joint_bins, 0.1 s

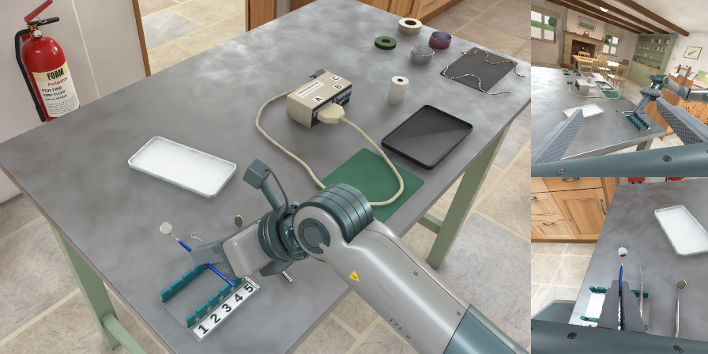R joints -14 70 17 138 -88 61 1, 440 -302 72, 39 61 -69, 68 -70 -23, 4. L joints 38 52 -21 126 -64 49 -9, 504 116 269, 16 -98 -12, -91 -19 37, 128. Torso joints 652. Camera 17 -349 634, 72 -7 -69, -9 -100 2

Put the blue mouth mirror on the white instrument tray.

145 131 111 124 129 125 126 0 128 128 128 128 128 128 128 255 128
